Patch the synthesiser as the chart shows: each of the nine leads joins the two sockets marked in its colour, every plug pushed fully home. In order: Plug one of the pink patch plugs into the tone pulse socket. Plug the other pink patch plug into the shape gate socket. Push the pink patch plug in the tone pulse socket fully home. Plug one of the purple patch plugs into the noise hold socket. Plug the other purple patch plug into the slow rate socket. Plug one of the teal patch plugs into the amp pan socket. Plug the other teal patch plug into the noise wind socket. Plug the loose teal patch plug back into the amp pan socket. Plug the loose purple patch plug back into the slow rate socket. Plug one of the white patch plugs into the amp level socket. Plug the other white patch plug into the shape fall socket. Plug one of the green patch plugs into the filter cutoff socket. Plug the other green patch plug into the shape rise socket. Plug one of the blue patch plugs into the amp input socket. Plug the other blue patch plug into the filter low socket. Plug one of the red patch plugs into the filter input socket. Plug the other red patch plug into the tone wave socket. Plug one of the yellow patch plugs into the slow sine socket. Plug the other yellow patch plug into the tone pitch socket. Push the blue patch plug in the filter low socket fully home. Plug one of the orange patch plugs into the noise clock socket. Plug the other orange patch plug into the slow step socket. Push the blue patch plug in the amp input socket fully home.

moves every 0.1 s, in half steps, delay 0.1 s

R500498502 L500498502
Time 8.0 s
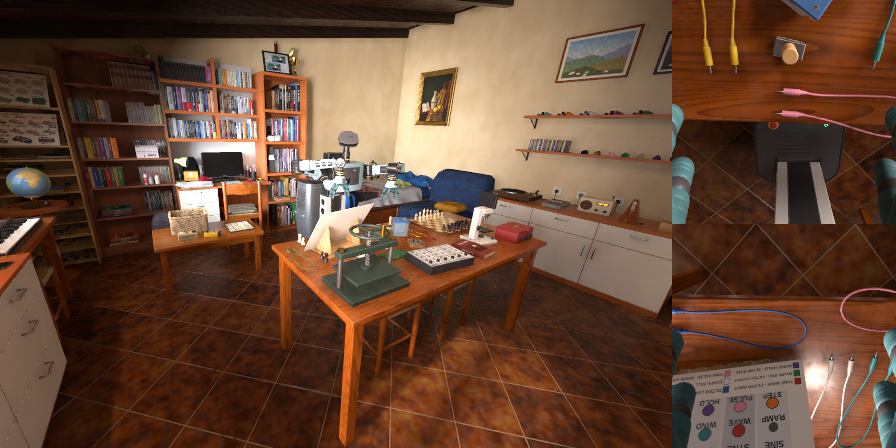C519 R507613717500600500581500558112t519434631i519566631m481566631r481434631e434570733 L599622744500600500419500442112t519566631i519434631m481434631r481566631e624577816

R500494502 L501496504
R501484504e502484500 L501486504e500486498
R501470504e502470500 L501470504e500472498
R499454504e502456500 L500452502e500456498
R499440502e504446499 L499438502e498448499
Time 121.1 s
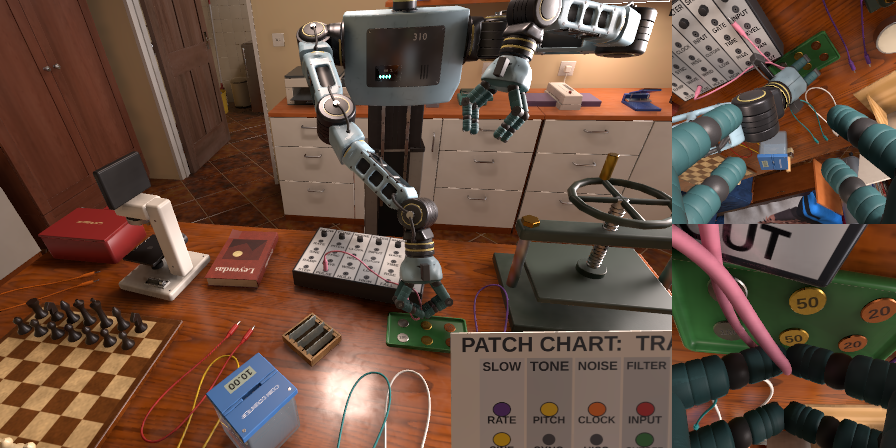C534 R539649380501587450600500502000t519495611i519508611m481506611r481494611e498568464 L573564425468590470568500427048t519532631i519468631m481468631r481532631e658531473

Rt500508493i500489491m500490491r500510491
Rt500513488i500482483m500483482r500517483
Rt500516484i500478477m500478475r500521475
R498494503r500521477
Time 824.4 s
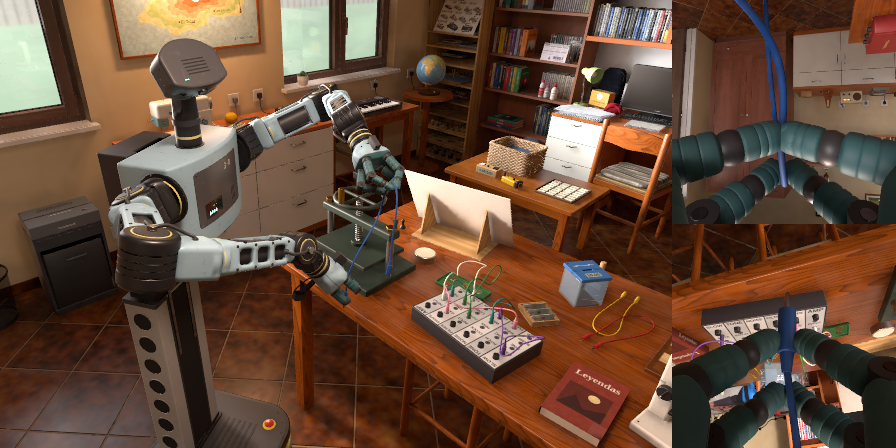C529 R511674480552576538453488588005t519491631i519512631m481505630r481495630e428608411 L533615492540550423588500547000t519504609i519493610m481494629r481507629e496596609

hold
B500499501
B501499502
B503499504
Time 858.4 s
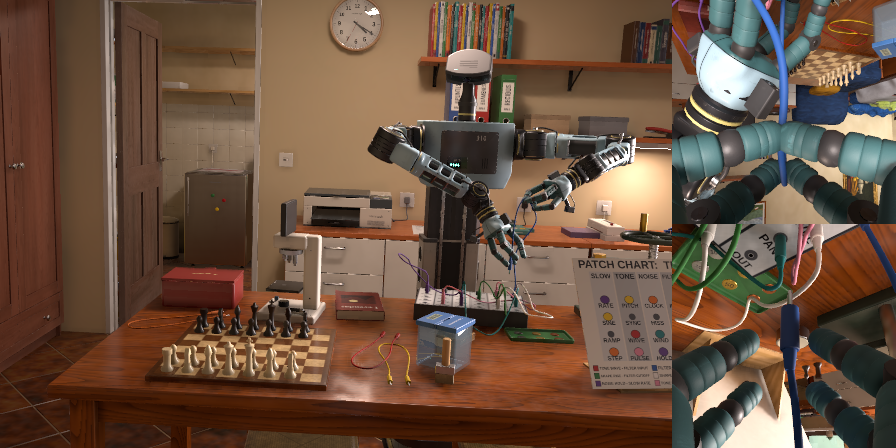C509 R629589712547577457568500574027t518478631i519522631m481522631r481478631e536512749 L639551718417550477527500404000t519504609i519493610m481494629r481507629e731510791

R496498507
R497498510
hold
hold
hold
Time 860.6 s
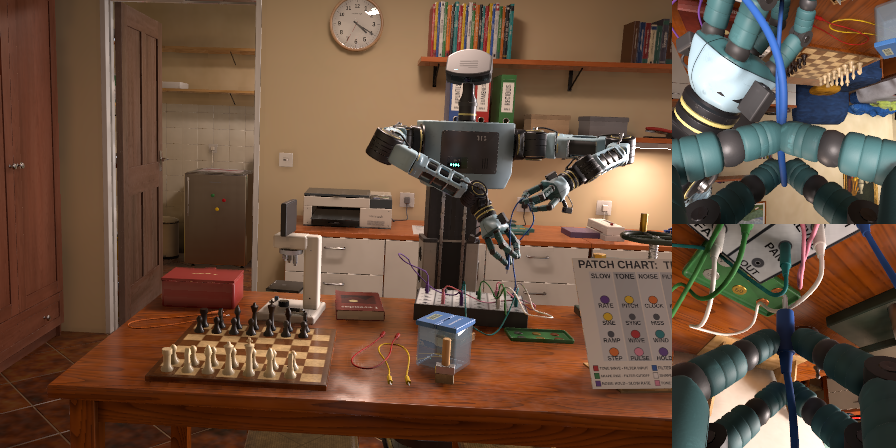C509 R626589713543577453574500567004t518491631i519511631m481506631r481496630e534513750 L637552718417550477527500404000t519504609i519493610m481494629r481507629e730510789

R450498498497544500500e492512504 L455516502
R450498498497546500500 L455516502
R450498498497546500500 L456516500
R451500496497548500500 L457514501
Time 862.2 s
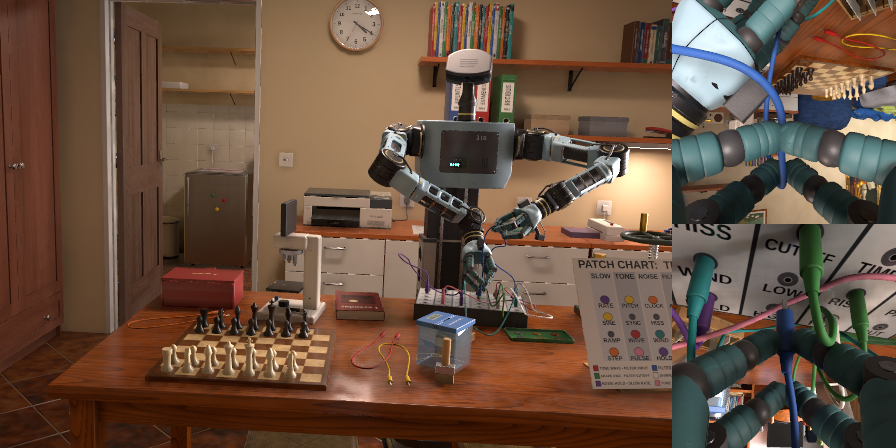C509 R607609711505575434599503510004t518491631i519511631m481506630r481496630e537529752 L618573716417550477527500404000t519504609i519493610m481494629r481507629e720518775

hold
R499500502 L499500502
hold
hold
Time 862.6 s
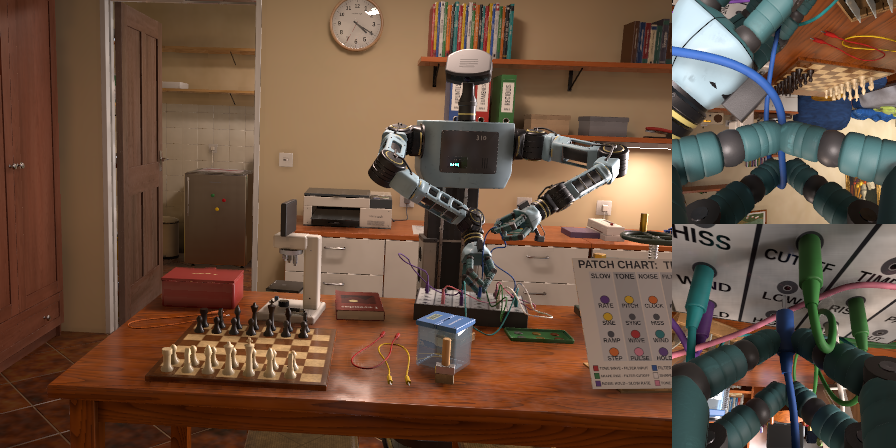C509 R607610711505575434599502511004t518491631i519511631m481506630r481496630e538530752 L618573716417550477527500404000t519504609i519493610m481494629r481507629e719519775

hold
R497500500502506494500 L499500502
R497502500503510490500 L499502502
R497504500 L497504503
R497506500502504494500 L497506503
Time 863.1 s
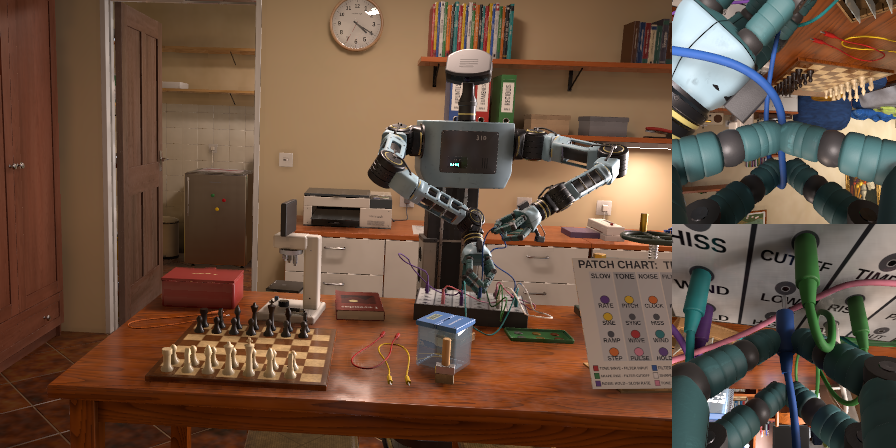C509 R606610711505576435600499507004t518491631i519511631m481506630r481496630e537530752 L618574716417550477527500404000t519504609i519493610m481494629r481507629e719519775

R499508502 L500508503
R499510502 L500510503
R499512502 L499512502
R499512502 L499512502
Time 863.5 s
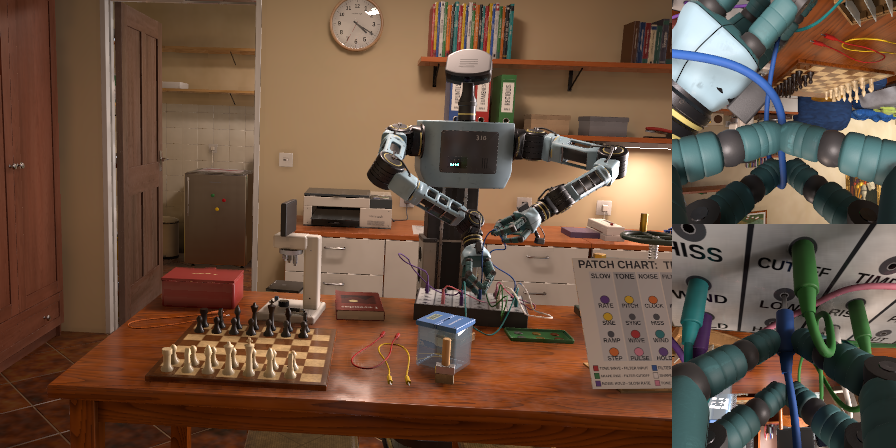C509 R606612711506576436600497506004t518491631i519511631m481506630r481496630e537531753 L618575716417550477527500404000t519504609i519493610m481494629r481507629e719520775

hold
R499506502
hold
hold
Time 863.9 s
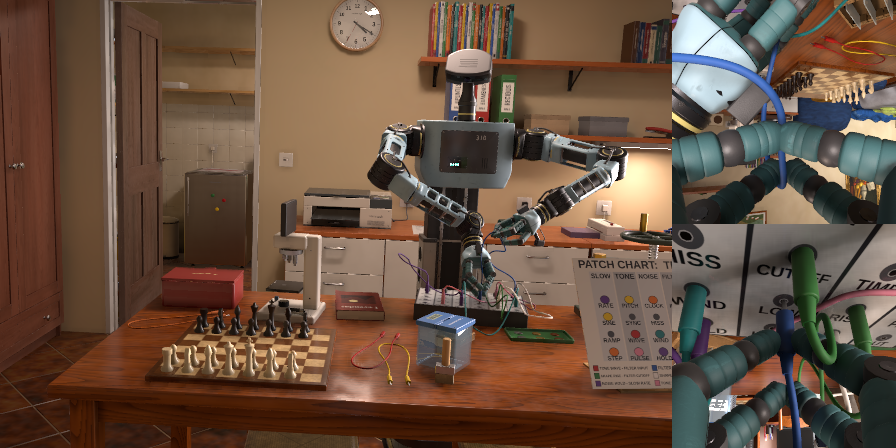C509 R606612711506576436600497506004t518491631i519512631m481506630r481496630e537532753 L618577716417550477527500404000t519504609i519493610m481494629r481507629e719521775

R499504502t500522487i500465477m500470478r500531477 L499500502
R499506502t500526483i500460471m500465472r500536471 L499502502
R499508502t501527483i500460470m500465471r500536470 L499504502
R496512502 L499506502
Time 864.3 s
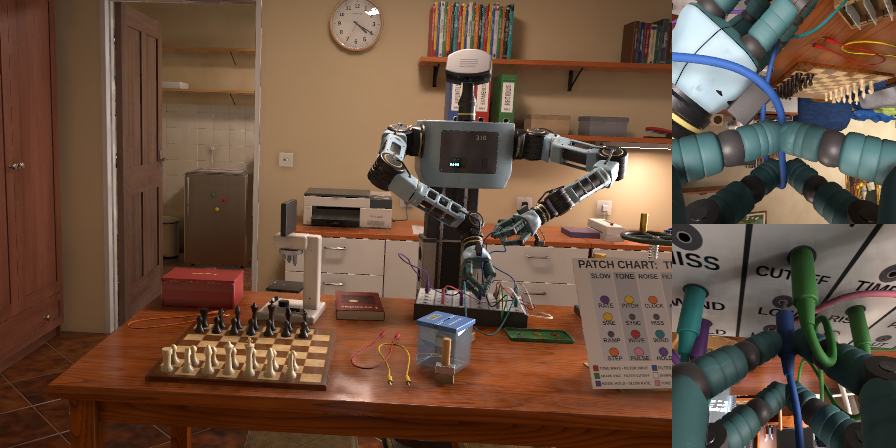C509 R607613711506576436600497506003t518492630i519512631m481506630r481496630e537532753 L618577716417550477527500404000t519504609i519493610m481494629r481507629e719521775

R496514502 L499506502
R496516502 L499506502
R496520502
R496522502
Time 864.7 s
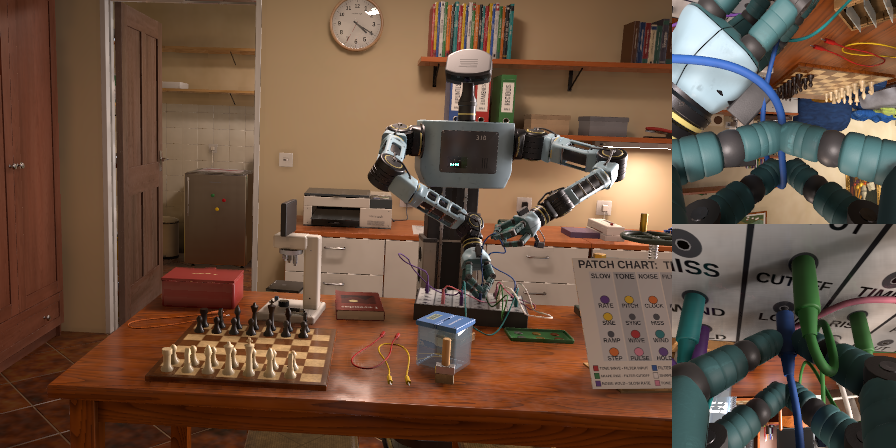C509 R606614711506576436600497506003t519492630i519512631m481505630r481496630e537533753 L618578717417550477527500404000t519504609i519493610m481494629r481507629e719522775

L497500500
R497514500
R497512500
hold
hold
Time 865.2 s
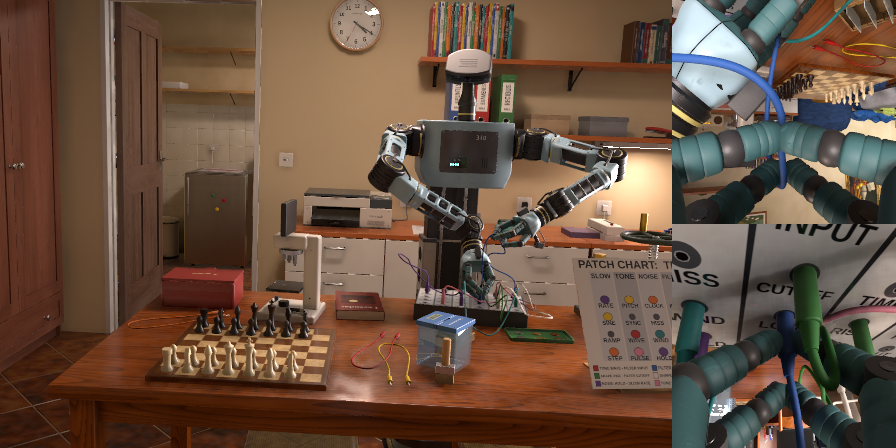C509 R606615711506576436600497506003t519492630i519511631m481505630r481496630e538534753 L618578717417550477527500404000t519504609i519493610m481494629r481507629e718522775

R497508500
R497502500
R497498500
R497494500
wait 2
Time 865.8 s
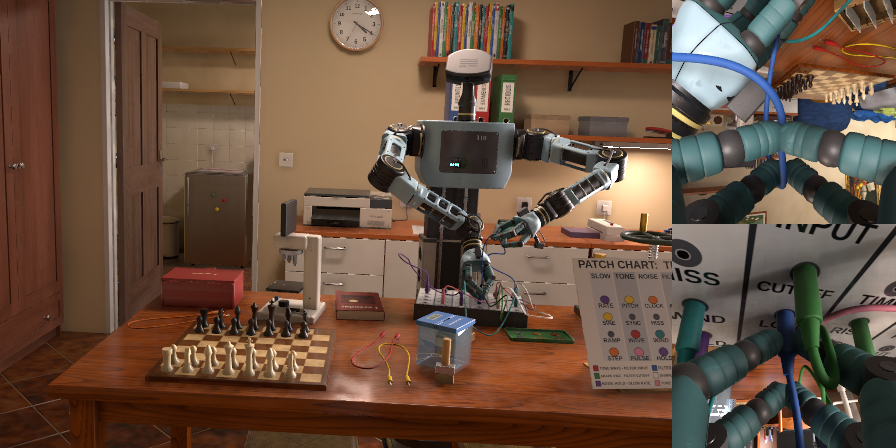C509 R606615711506577436600497506003t519492630i519512631m481505630r481496630e537534753 L618578716417550477527500404000t519504609i519493610m481494629r481507629e718522775

hold
hold
R499498502t499525484m500466472 L495502481
R497500500t499515491i500471482m500477484r500524483 L490504458
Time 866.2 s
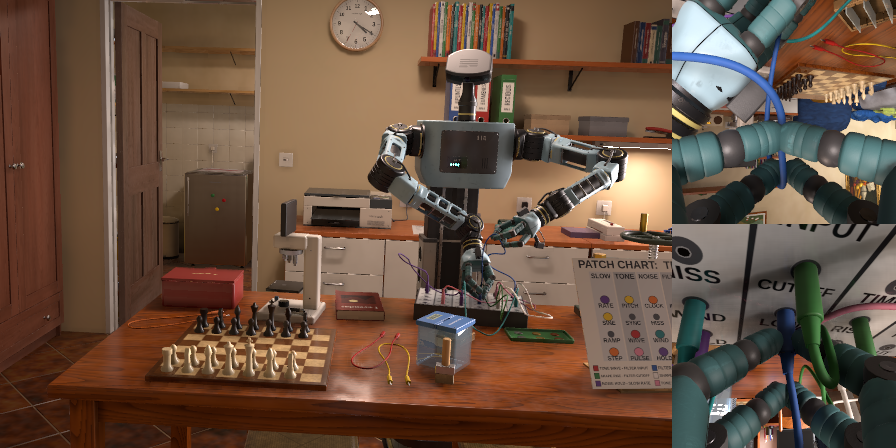C509 R606615711506576436600497506003t519492630i519512631m481505630r481496630e537534753 L618578716417550477527500404000t519504609i519493610m481494629r481507629e719522775

Rt499493499i500497496m500503497r500496497 L486508442
R498502499t500478501i500518500m500524501r500475501 L487508437
R497502500t500476502i500522500m500525502r500472502 L487508437
Ri500524500r500477502 L487506437
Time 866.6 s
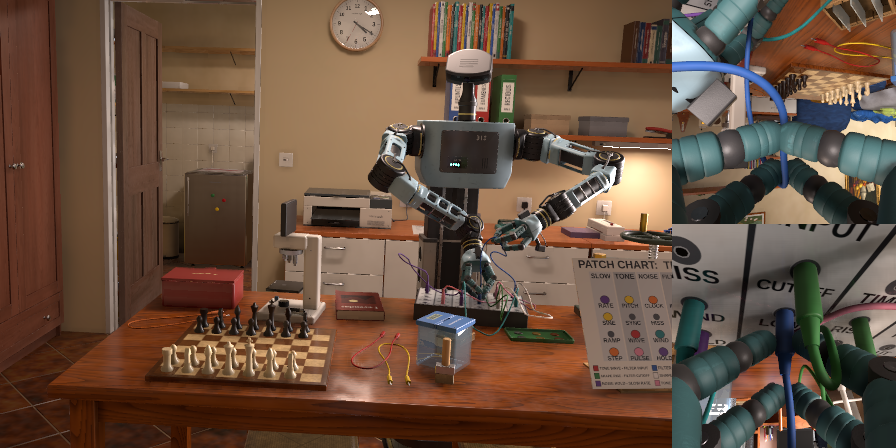C509 R606615711506576436600497506014t518484630i519514630m481511629r481491629e537534753 L617580708417550477526500404000t519504609i519493610m481494629r481507629e714525771

R499496504i500518499 L489506441
R498484506t500495500i500512499 L491506448
R495462509t500495500m500502500e491474492 L492504465
R495440512i500503500 L494502482
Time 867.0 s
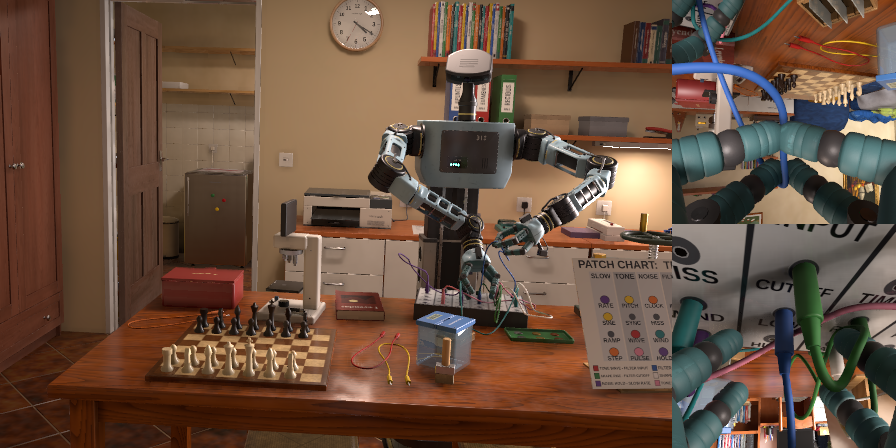C509 R606614711506576436600497506053t519468631i519538630m481531631r481469631e537534753 L615581698417550478526500403000t519504609i519493610m481494629r481507629e707528767

R496422517i500496501
R497410526t500499500i500493501
R496410546t500501500i500493501 L499498502
R493412562t500503500 L499498502502500494500
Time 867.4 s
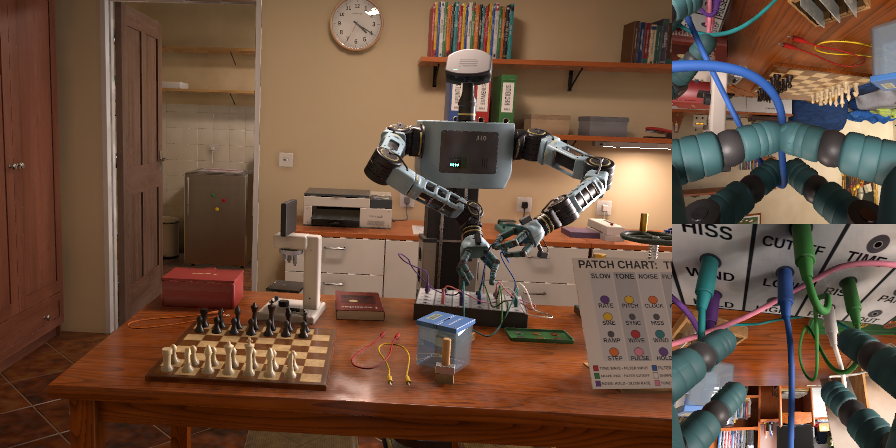C509 R606603714506576436600497506056t519465631i519537631m481532631r481468631e534527752 L614581695417550477527500404000t519504609i519493610m481494629r481507629e705529766

R488412571i500497500e477460499 L497500500507500479500
R481408564e473454501 L496502499511500462500e466422462
R472396544 L497504497513500446500
R463386519 L499504494517500436500
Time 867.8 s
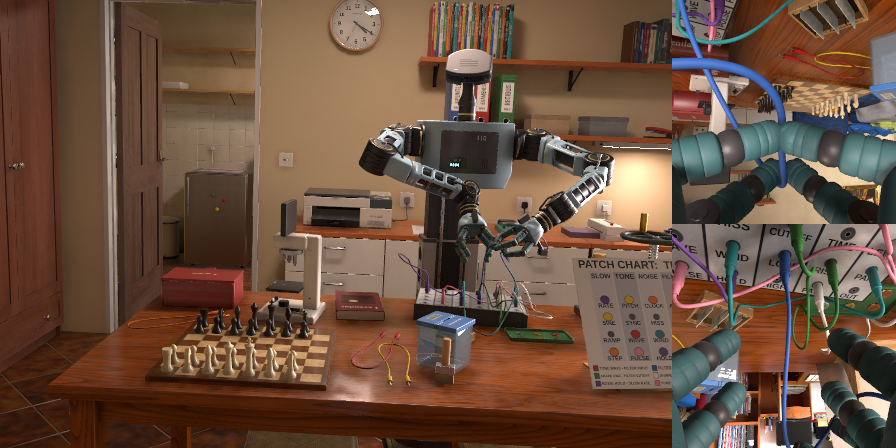C509 R604588724507576436600497507049t519468631i519533631m481532631r481468631e529520752 L614582695422558479526501404000t519504609i519493610m481494629r481507629e703524763

R458384494503496503500 L501504493518498432500
R457388477505486504500 L502504491519498430500
R453398469509470508500 L502504491519498430500
R447406470514454509500 L502504494518500432500
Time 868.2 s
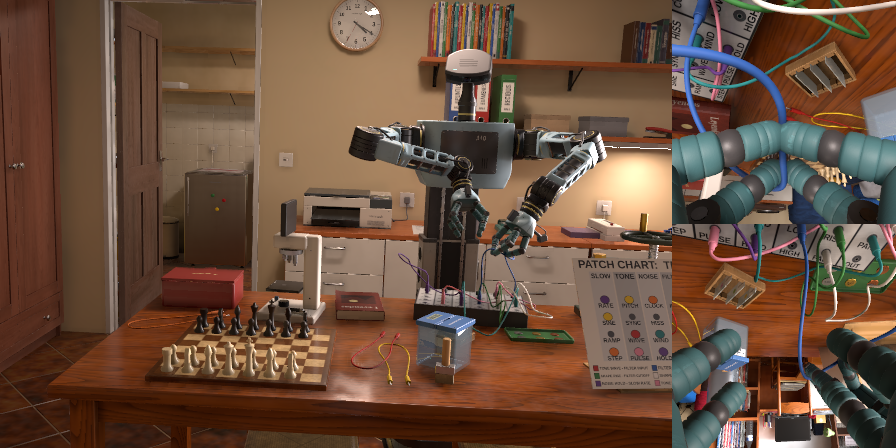C509 R598569725508577437600498509048t519468631i519532631m481532631r481468631e519510755 L614584694448584486526501404000t519504609i519493610m481494629r481507629e689508756

R444412483518442510500 L500502497514500442500
R443414500520436511500 L497502500510500454500
R446416515520432511500 L499500502506500471500
R448418522518434510500e447476568
